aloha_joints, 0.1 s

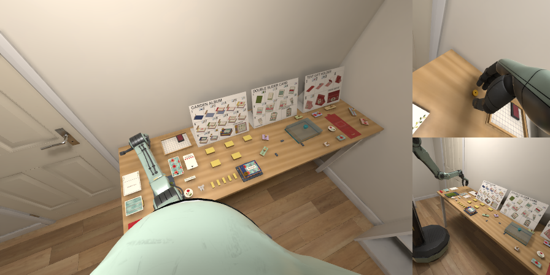R joints -24 28 68 -7 -60 11, 713 275 96, -1 0 -100, 97 24 -1, 36, tips 20 29 148, 31 84 150, 8 84 149, -13 49 79. Torso joints 754. Base. Head -10 52. Camera 105 -13 928, 61 -11 -79, -17 -98 0
[-0.412, 0.486, 1.192, -0.119, -1.048, 0.198, 0.31, 0.020, 0.029, 0.148, 0.031, 0.084, 0.150, 0.008, 0.084, 0.149, -0.013, 0.049, 0.079, 0.754, 0.000, 0.000, 0.000, -0.176, 0.906]

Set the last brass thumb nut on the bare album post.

[-0.389, 0.552, 1.042, -0.138, -0.959, 0.224, 0.31, 0.020, 0.029, 0.148, 0.031, 0.084, 0.149, 0.008, 0.084, 0.149, -0.013, 0.049, 0.079, 0.754, 0.000, 0.000, 0.000, -0.174, 0.906]
